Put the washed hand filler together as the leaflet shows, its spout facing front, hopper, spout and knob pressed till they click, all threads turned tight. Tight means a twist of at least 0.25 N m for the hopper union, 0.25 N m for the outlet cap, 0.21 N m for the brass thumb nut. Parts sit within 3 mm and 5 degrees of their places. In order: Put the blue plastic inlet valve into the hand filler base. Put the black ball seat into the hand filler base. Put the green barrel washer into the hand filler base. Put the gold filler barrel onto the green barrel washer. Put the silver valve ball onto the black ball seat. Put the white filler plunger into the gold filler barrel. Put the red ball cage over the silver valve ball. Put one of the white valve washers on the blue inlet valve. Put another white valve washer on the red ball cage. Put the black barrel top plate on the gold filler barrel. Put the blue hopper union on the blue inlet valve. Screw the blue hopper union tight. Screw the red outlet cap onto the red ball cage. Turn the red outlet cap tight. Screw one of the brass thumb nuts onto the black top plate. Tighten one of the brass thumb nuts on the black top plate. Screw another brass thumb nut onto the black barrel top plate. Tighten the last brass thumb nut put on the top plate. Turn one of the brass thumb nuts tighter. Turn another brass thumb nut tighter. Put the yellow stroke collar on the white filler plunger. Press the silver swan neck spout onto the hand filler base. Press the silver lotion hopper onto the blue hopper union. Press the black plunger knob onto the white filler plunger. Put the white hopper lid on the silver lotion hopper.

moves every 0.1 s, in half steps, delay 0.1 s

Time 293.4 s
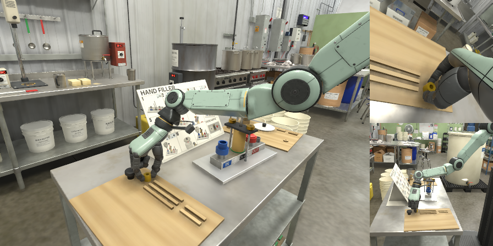C522 R474605395500600499413500450007t520538648i521574649m508552586r487549577e569526373

R504464502m500500496r500500497
R512450512500504500500m500500496r500500497
R522442522500506500500m500500496r500501497
R539440535500510500500
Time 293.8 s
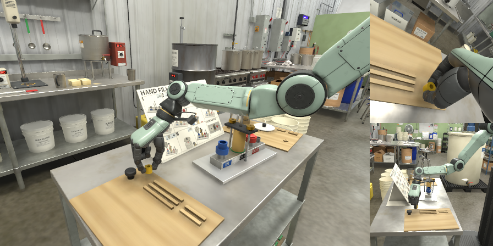C522 R476597397500600500412500452007t520538648i521575650m508552581r487549573e572529373

R555444549500514500500m500500496r500501497
R564448553499514498500
R567450554499516498500m500501498r500501497
R568452552499516498500
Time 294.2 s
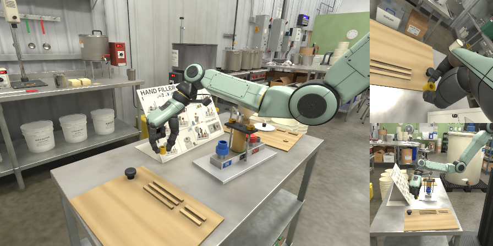C522 R488584408499600500408499461007t520538648i521575650m509553577r487550569e581534373

R572452550499516498500
R572450548499518498500
R575452544499518498500
R577452543499518498500
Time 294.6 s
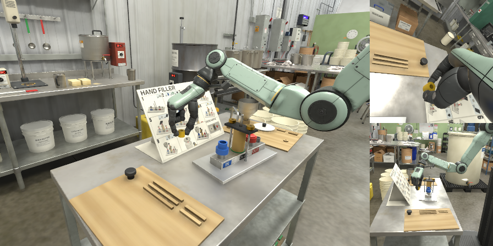C522 R503573418499600500404499474007t520538648i521575650m509553576r487551568e591538374

R577452540499518498500
R578450537499518498500
R579452532498518497500
R580452529498518497500
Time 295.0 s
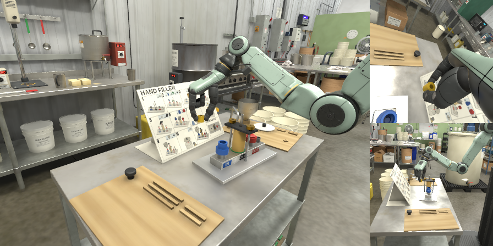C522 R520562427498600500401498487007t520538648i521575650m509553576r487551568e599541375

R582452528499518498500
R583452523499520498500
R586452519499520498500
R589460517499520498500
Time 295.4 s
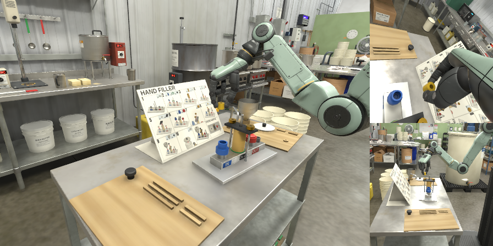C522 R538551432498600500400498502007t520538648i521575650m509553576r487551568e605542375

R590474514499520498500
R572506508499518498500
R550536505498512497500
R524546502498506497500
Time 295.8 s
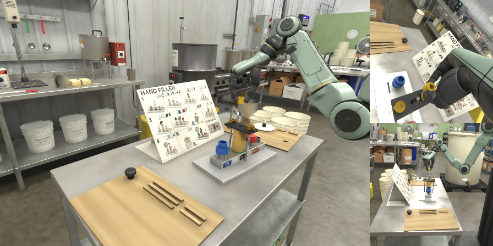C522 R556549435498600499401498516007t520538648i521575650m509553576r487551568e613544373

R505540501
R500524500
R500508500
hold
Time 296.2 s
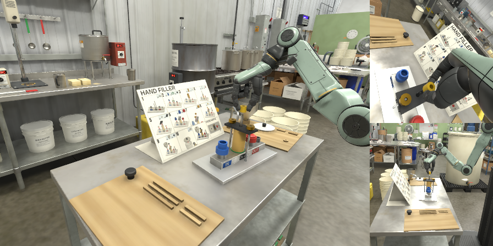C522 R558556435499600499402500518007t520538648i521575650m509553576r487551568e615546369

hold
R500500500
R500504500501500502500
R500508500
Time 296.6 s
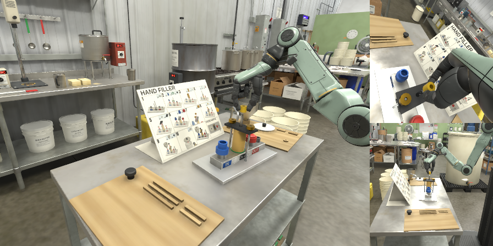C522 R558556435499600499402499518007t520538648i521575650m509553576r487551568e615546369

R502510499503500501500
R500510500
R500510500
R500512500
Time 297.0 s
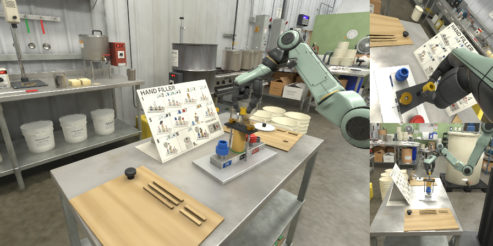C522 R558558435499600500402499518007t520538648i521575650m509553576r487551568e616547367

R500512500
R500510500
hold
Rt500507498i502491497m500501499r500501499
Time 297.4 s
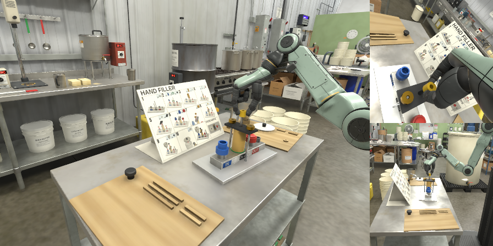C522 R558561435499600500402499518007t520538648i521575650m509553576r487551568e617547366

R500500500
hold
hold
R497514499
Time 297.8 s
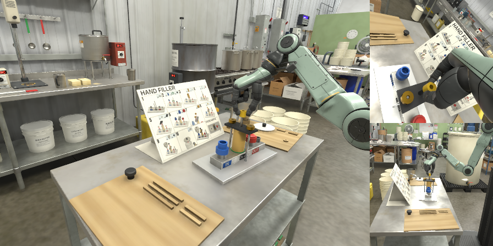C522 R558561435499600500402499518008t519537648i522574649m509554576r486552567e617547366

R497528499497500499500
R499536498
R500536500
R500530500
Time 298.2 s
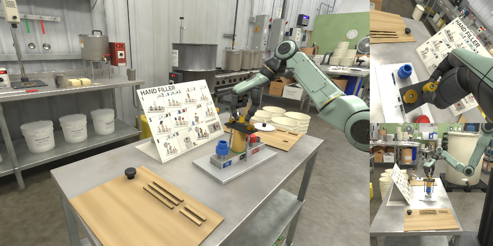C522 R557567435499600499402499518008t519537648i522574649m509554576r486552567e617548364

R500520500
hold
hold
Rt501509498i500492498
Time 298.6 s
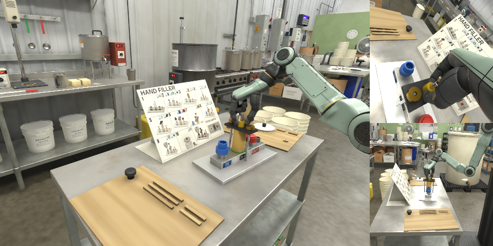C522 R557571435499600499402499518008t519537648i522574649m509554576r486552567e618548362

R500500500
Rt501507499i501494499
Rt500502499i501498499
Rt500499500i501500500
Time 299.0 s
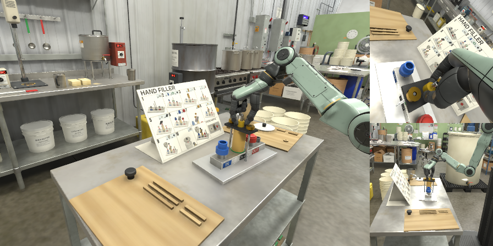C522 R557571435499600499402499518008t519538648i521575650m509554576r486552567e618548362

Rt500499500
Rt500499500i500500499
Rt500499500i500501500
Rt500497500i499503500
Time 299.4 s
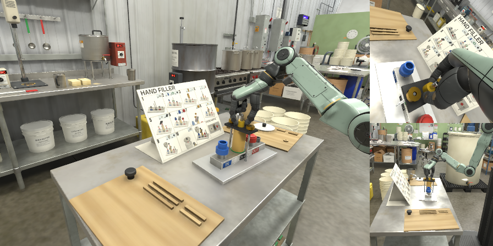C522 R557571435499600499402499518011t519536648i522576649m509554576r486552567e618548362

R500494500t500496500i499504500
R500488500t500496500m500499504r500498504
R500474500t500497500i499503500m500498508r500497507
R500466500m500498509r500498509
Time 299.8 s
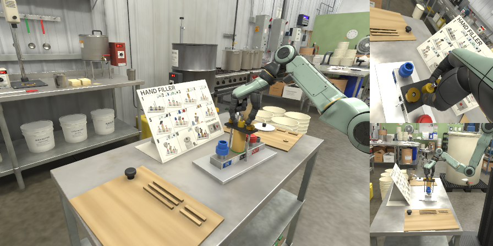C522 R557569435499600499402499518016t519531648i521580649m509554578r487550569e618548363

R500476500i500502500m499499508r500499507
Rt501499500m499500506r500500505
Rm500500503
Rm500501502r500500502
